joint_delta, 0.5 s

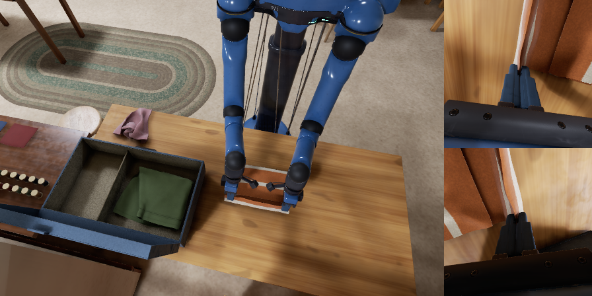R joints -15 26 92 -4 -101 101, 620 -90 84, 29 1 -96, 95 4 29, 4. L joints -10 22 97 -3 -102 100, 607 141 83, 30 1 -95, -95 -3 -30, 4. Torso joints 611. Base. Camera 973 -17 1170, -46 -14 -88, -26 97 -1

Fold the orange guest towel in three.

R471363673460571516496 L473362666467583518496 B500500500
